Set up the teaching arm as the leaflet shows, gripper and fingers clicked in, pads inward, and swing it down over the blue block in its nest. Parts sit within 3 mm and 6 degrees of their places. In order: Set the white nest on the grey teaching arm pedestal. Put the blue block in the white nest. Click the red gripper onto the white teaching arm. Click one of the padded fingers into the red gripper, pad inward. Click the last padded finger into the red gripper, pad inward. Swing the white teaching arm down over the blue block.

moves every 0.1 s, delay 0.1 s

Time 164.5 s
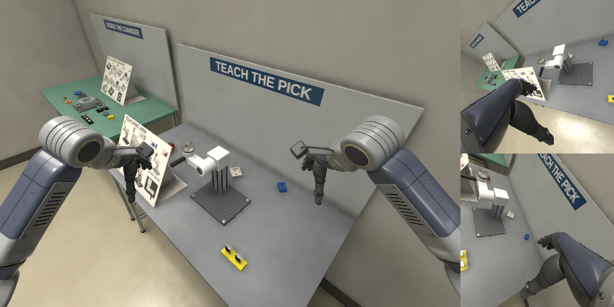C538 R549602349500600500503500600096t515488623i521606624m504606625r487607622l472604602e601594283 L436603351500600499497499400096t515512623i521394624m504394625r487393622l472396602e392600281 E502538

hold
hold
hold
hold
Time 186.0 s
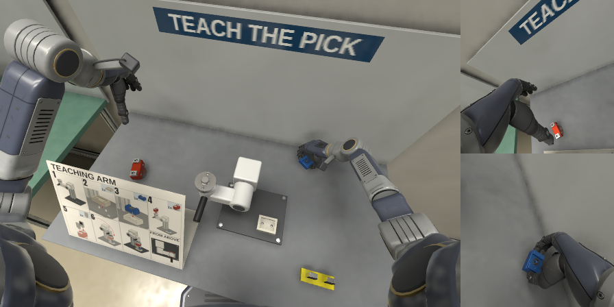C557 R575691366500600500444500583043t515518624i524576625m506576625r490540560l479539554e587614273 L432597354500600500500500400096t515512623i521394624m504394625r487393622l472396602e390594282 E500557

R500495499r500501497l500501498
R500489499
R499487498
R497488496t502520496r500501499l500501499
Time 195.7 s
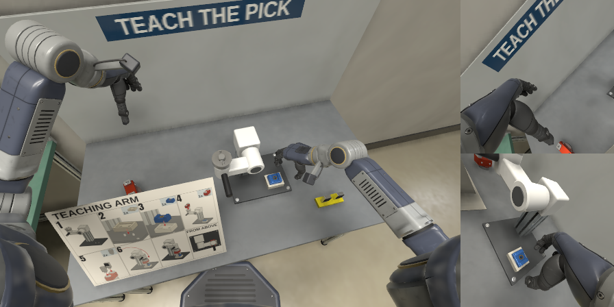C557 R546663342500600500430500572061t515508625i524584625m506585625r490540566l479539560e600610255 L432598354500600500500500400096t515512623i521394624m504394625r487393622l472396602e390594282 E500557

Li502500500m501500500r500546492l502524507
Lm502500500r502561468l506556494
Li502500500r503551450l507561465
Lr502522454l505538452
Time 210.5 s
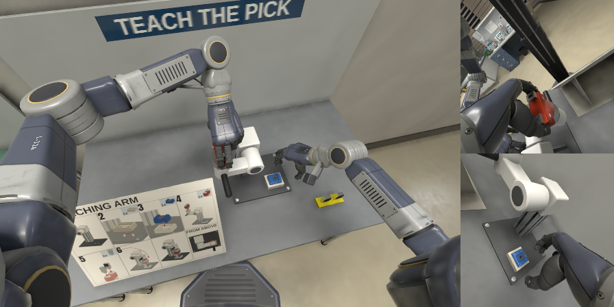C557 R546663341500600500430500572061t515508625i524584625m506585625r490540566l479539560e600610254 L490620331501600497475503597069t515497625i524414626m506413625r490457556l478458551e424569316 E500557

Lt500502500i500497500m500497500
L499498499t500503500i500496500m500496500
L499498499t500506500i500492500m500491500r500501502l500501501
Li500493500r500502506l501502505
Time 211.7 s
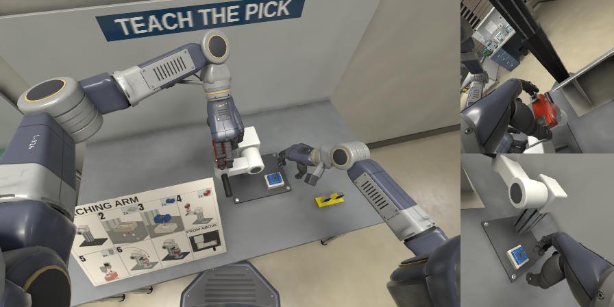C557 R550664341500600500434500575040t515519625i524574625m506574625r490540566l479539560e600611251 L490615331501600498475503597087t515504625i524403626m506402625r490460566l479461559e423567317 E500557

R535508487500514500500t500503500 L493485500500494500500
R539509481500517500500 L487483502500490500500e484492496
R540510477500518499500t501508498i499496499m500496499r500501498l500501498 L480481503500484500500e474490492
R538510475500517499500t500503500i500498500m500498500r500501500l500500499e499494465 L474480504501479501500
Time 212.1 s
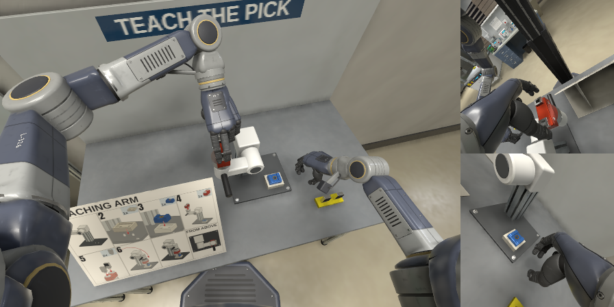C557 R566668335499600500453500588033t515522625i524570625m506570625r490540566l479539560e596613235 L485608332501600498464502593087t515504625i524403626m506402625r490460566l479461560e415564315 E500557

R533509476500515500500t500501500i500501500m500501500e510484472 L470482505501475500500
R530508479500512500500t499497501r500500501l500500501e514480480 L469484506500473500500
R521506486500508500500t500498500m500502500e513483489 L468485506500473500500
R513504492500505500500e512486496 L468485506500473500500
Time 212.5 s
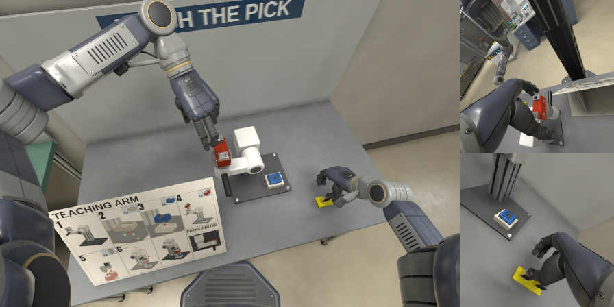C557 R581672325500600500473500596031t515524624i524570625m506570625r490540566l479539559e601605225 L473600335501600499431501572087t515504625i524403626m506402625r490460566l479461560e399561306 E500557

R507501496500503499500e508492500 L468486506500473501500
Re503497501 L469485506500473501500
R499499499 L469485506500473500500
R499500499 L470486505500474500500
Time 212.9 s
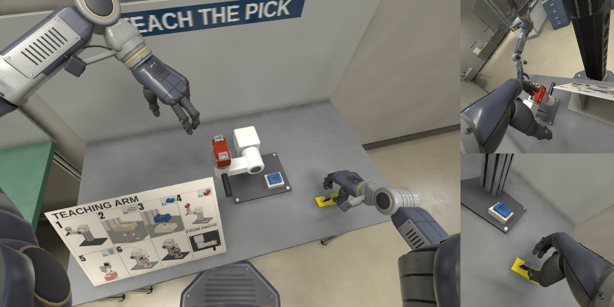C557 R583673324500600500476500597032t515524624i524570625m506570625r490540566l479539560e603603224 L459594338501600500407501537087t515504625i524403626m506402625r490460566l479461560e386559293 E500557

L473487504500477501500
L478489504500481501500e486492480
L485492503500487500500
L491496501500492500500
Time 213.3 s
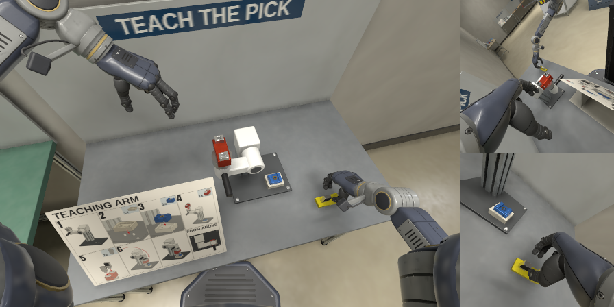C557 R583673324500600500476500597032t515524624i524570625m506570625r490540566l479539560e604603225 L449589340500600500400500508087t515504625i524403626m506402625r490460566l479461560e380557286 E500557

L496498500501496501500
hold
L500499499500500500500
hold
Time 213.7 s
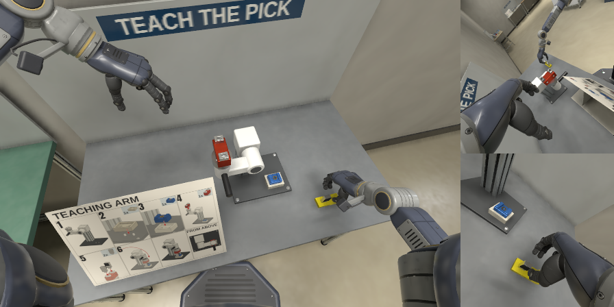C557 R583673324500600500476500597032t515524624i524570625m506570625r490540566l479539560e603603225 L446588341499600500400499500087t515504625i524403626m506402625r490460566l479461560e379556283 E500557

R500500499
R500506499e505496505
R500513499e510493510
R500518500e510493513
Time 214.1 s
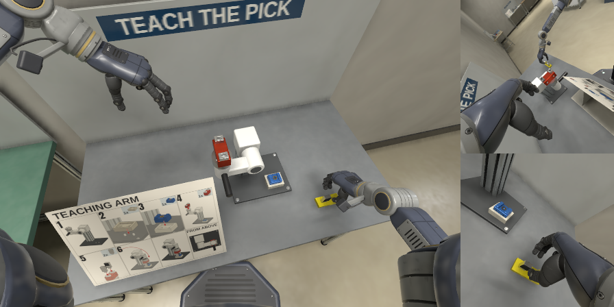C557 R583675324500600500476500597032t515524624i524570625m506570625r490540566l479539560e606601227 L446588341500600500400500500087t515504625i524403626m506402625r490460566l479461560e379556283 E500557

R500521500500500501500e508495514
R500516499
R500510499
R499504499
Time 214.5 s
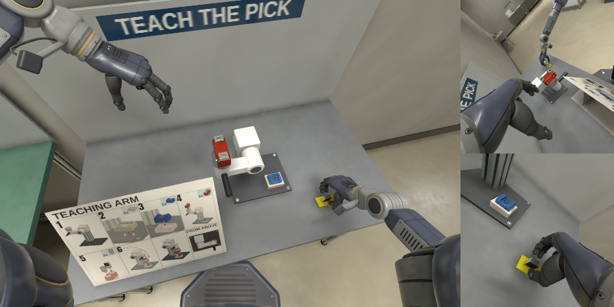C557 R583683324499600500476500597032t515524624i524570625m506570625r490540566l479539560e607600230 L446588341500600500400500500087t515504625i524403626m506402625r490460566l479461560e379556283 E500557

hold
hold
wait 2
Rt500505500i500495500m500495500
hold
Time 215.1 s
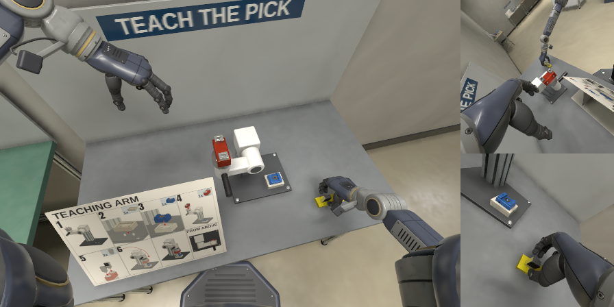C557 R583684324499600500476500597030t515524624i524569625m506569625r490540566l479539560e607601230 L446588341500600500400500500087t515504625i524403626m506402625r490460566l479461560e379556283 E500557

Rt500505500
Rt500504500i500495500m500495500
Rt500504500i500495500m500495500
Ri500495500m500495500
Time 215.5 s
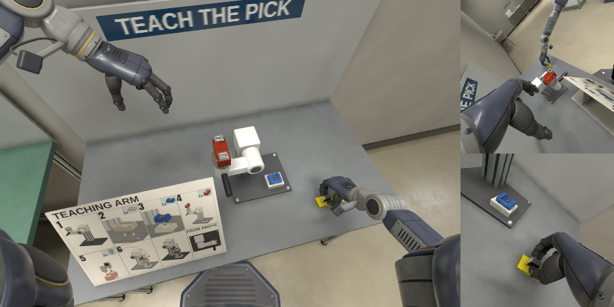C557 R583684324499600500476500597018t515530624i524563625m506563625r490540566l479539560e607601230 L446588341500600500400500500087t515504625i524403626m506402625r490460566l479461560e379556283 E500557

Rt500504500i500495500m500495500
Rt500504500i500495500m500495500
Rt500499500i500495500m500495500
Rt500504499i500498499m500499499
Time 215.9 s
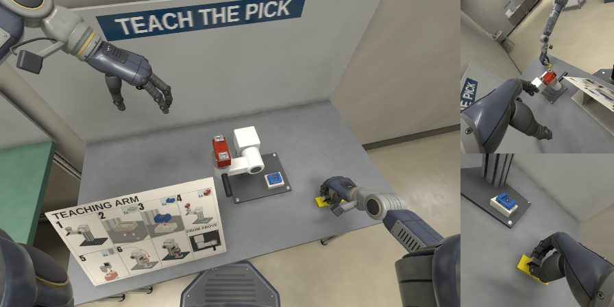C557 R583684324499600500476500597012t515531625i524558626m506558626r490540566l479539560e607601230 L446588341500600500400500500087t515504625i524403626m506402625r490460566l479461560e379556283 E500557

Rt501512496i499496498m500497497r500500498l500500498
Rt502520493i498495497m500494496r500500497
Rt502520493i498492497m499492496l501500497
Rt502518494r500500497
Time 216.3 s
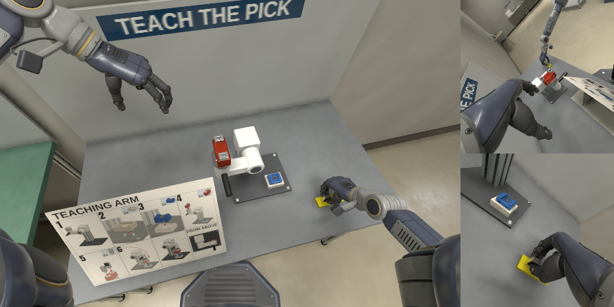C557 R583684324499600500476500597010t516534624i523559625m507558625r490540564l478539558e607601230 L446588341500600500400500500087t515504625i524403626m506402625r490460566l479461560e379556283 E500557

Rr500500497l501501498
Rl501501498
Rr500500497l500500498
R500496499t501516495l500500498
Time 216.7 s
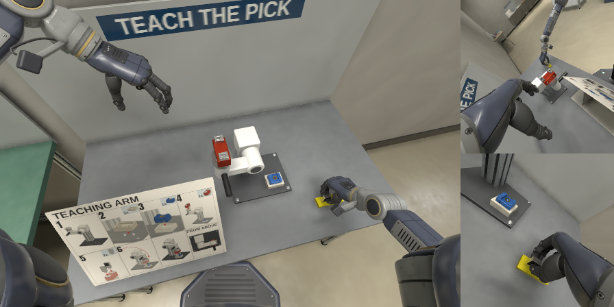C557 R583684324499600500476500597010t516534624i523559625m506558625r490540561l479540555e607601230 L446588341500600500400500500087t515504625i524403626m506402625r490460566l479461560e379556283 E500557

R500490499
R499487499r500501497l500501498
R497487500e505493502
R492483501e508490505
